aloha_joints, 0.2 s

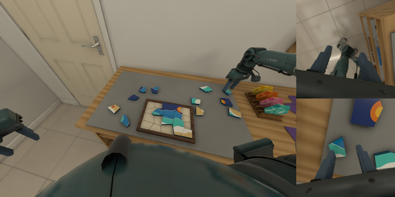R joints 96 68 -116 54 -76 75 -20, 455 -609 58, -1 0 -100, -7 100 0, 44. L joints 60 89 -55 133 -87 94 75, 304 347 148, 0 0 -100, 53 -85 0, 56. Torso joints 419. Base. Head -13 48. Camera 106 -18 485, 65 -15 -74, -22 -97 0
[1.045, 1.561, -0.957, 2.318, -1.513, 1.635, 1.313, 0.51, 1.680, 1.188, -2.030, 0.950, -1.325, 1.316, -0.354, 0.40, 0.419, 0.000, 0.000, 0.000, -0.226, 0.836]

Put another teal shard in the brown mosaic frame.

[1.045, 1.561, -0.957, 2.318, -1.513, 1.635, 1.313, 0.51, 1.627, 1.149, -2.015, 0.827, -1.282, 1.302, -0.397, 0.40, 0.419, 0.000, 0.000, 0.000, -0.226, 0.836]
